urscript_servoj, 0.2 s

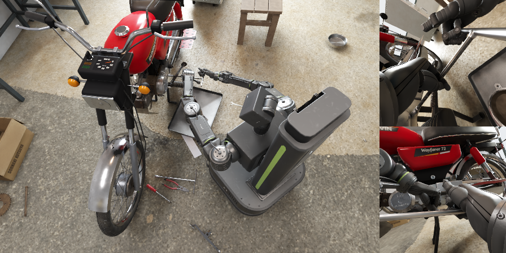R joints 51 28 -61 53 7 35 104, 685 -91 271, 22 95 -22, 83 -7 56, 0, tips 46 84 66, 19 41 51, -1 32 63, -13 30 51, -25 38 45. L joints 83 -4 -92 31 75 -39 -9, 732 -36 253, 27 17 -95, -70 71 -8, 0, tips 10 -44 99, 18 -22 94, 5 -38 50, -8 -36 47, -18 -35 43. Torso joints 37. Base. Camera -214 489 1551, 42 -22 -88, -58 -81 -7
servoj([0.8942, 0.4816, -1.0570, 0.9260, 0.1227, 0.6049, 1.8099]) # right
rq_move(255) # right
set_thumb([0.046, 0.084, 0.066]) # right
set_index([0.019, 0.041, 0.051]) # right
set_middle([-0.001, 0.032, 0.063]) # right
set_ring([-0.013, 0.030, 0.051]) # right
set_little([-0.025, 0.038, 0.045]) # right
servoj([1.4403, -0.0782, -1.6050, 0.5391, 1.3082, -0.6839, -0.1534]) # left
rq_move(255) # left
set_thumb([0.010, -0.044, 0.099]) # left
set_index([0.018, -0.022, 0.094]) # left
set_middle([0.005, -0.038, 0.050]) # left
set_ring([-0.008, -0.036, 0.047]) # left
set_little([-0.018, -0.035, 0.043]) # left
set_torso([0.037])
set_base([0.000, 0.000, 0.0000])

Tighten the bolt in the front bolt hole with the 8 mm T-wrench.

servoj([0.8531, 0.4683, -1.0516, 0.9449, 0.2410, 0.5891, 2.0094]) # right
set_index([0.019, 0.041, 0.049]) # right
set_middle([0.004, 0.042, 0.050]) # right
set_ring([-0.011, 0.038, 0.044]) # right
set_little([-0.025, 0.039, 0.044]) # right
servoj([1.4602, -0.0941, -1.5788, 0.5025, 1.3436, -0.7148, -0.2009]) # left
set_thumb([0.019, -0.079, 0.071]) # left
set_index([0.024, -0.001, 0.072]) # left
set_middle([0.005, -0.038, 0.052]) # left
set_base([0.000, 0.000, 0.0001])
